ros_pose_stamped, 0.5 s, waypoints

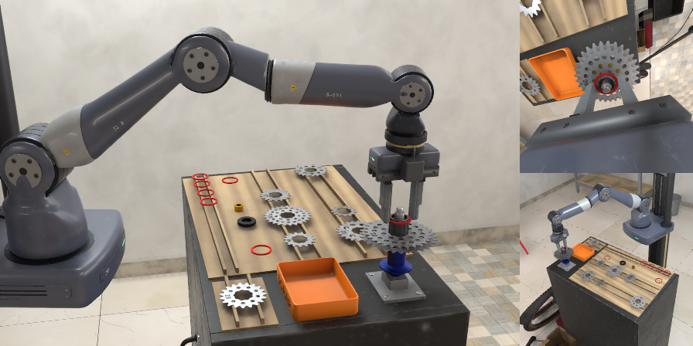R 709 -37 151, -1 0 -100, 97 25 -1, 42. Base. Camera 508 -1065 624, -4 93 -36, 100 4 -1
pose: {position: {x: 0.7089, y: -0.0365, z: 0.1510}, orientation: {x: -0.612, y: -0.791, z: 0.001, w: 0.004}}
gripper: {position: 0.0416}
base: {forward: 0.0000, left: 0.0000, turn_left: 0.000}

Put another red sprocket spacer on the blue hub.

pose: {position: {x: 0.7093, y: -0.0361, z: 0.1389}, orientation: {x: -0.612, y: -0.791, z: 0.000, w: 0.004}}
gripper: {position: 0.0316}
base: {forward: -0.0001, left: 0.0001, turn_left: 0.000}
